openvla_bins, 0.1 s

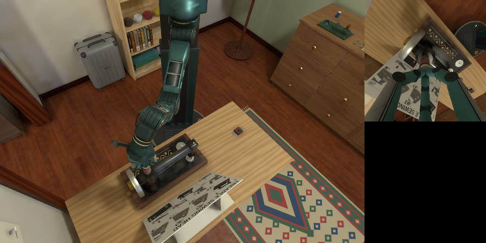R -146 160 824, -2 55 83, 68 -61 42, 4, tips 0 -10 153, 9 5 153, -9 5 153. Base. Camera 1113, 3 -55 -84

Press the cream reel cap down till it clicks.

128 129 130 128 128 128 9 128 128 128 128 128 128 128 128 128 128 128 128
